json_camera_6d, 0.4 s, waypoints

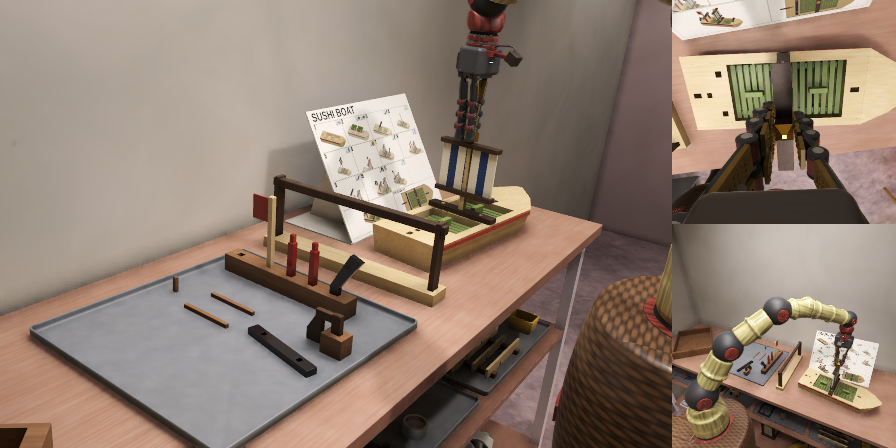R 291 -203 1488, -8 94 34, 67 -20 71, 19. Camera 562, 8 -93 -35
{"arm": {"position": [0.291, -0.203, 1.488], "rotation": [-0.737, -0.286, 0.612, 0.671, -0.204, 0.712], "gripper": 0.019}}

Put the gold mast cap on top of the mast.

{"arm": {"position": [0.291, -0.204, 1.488], "rotation": [-0.737, -0.285, 0.613, 0.672, -0.208, 0.711], "gripper": 0.034}}
